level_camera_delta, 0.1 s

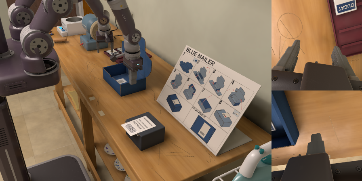R -12 609 1089, 1 100 0, 48 0 -87, 0. L -184 632 1519, -5 96 26, 99 1 12, 71. Base. Camera 724, 0 52 86, 100 0 0

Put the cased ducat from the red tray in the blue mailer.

R500500500500500500500 L510510537502482499500 B500500500
